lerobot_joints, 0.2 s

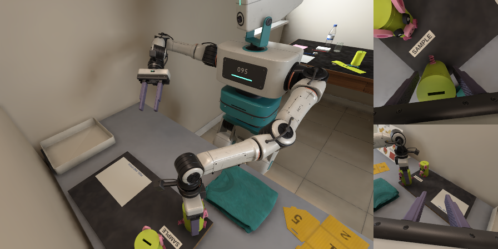R joints 117 75 -103 127 -97 44 25, 514 -190 298, 67 47 -57, 57 -82 -1, 50. L joints 77 6 -59 35 -121 95 -10, 637 152 66, 1 -1 -100, -55 -83 0, 92. Torso joints 322. Base. Camera 848 382 715, -54 -57 -62, -70 71 -5
{"right_j1.pos": 116.6, "right_j2.pos": 74.8, "right_j3.pos": -102.7, "right_j4.pos": 126.9, "right_j5.pos": -97.1, "right_j6.pos": 43.9, "right_j7.pos": 25.3, "right_grip.pos": 39, "left_j1.pos": 77.1, "left_j2.pos": 6.3, "left_j3.pos": -59.1, "left_j4.pos": 35.0, "left_j5.pos": -121.4, "left_j6.pos": 94.9, "left_j7.pos": -9.9, "left_grip.pos": 72, "t1.pos": 322.4, "forward.pos": 0.0, "left.pos": 0.0, "turn_left.pos": 0.0}

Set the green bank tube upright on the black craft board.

{"right_j1.pos": 116.6, "right_j2.pos": 74.8, "right_j3.pos": -102.7, "right_j4.pos": 127.0, "right_j5.pos": -97.1, "right_j6.pos": 43.9, "right_j7.pos": 25.3, "right_grip.pos": 39, "left_j1.pos": 77.7, "left_j2.pos": 6.5, "left_j3.pos": -59.0, "left_j4.pos": 35.5, "left_j5.pos": -121.1, "left_j6.pos": 95.8, "left_j7.pos": -9.6, "left_grip.pos": 72, "t1.pos": 322.5, "forward.pos": -0.1, "left.pos": 0.0, "turn_left.pos": 0.0}
